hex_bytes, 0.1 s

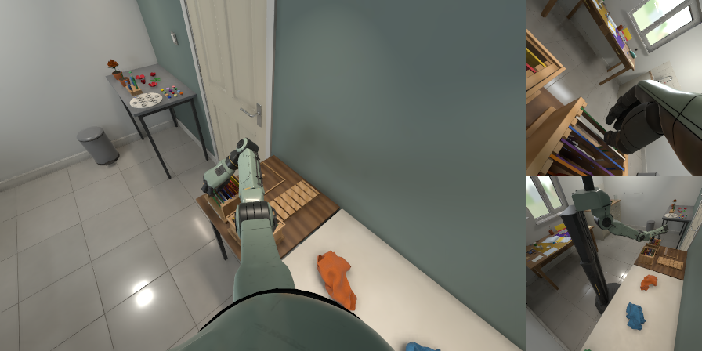R -217 743 592, -30 93 20, -79 -12 -60, 12, tips 20 41 148, 30 72 150, 8 71 150, -13 48 79. Base. Head 17 47. Camera 889, 0 74 68, 100 0 0

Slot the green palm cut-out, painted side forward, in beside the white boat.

7C9810767800800800E2F800800800800800800800800800800800800800800800800800
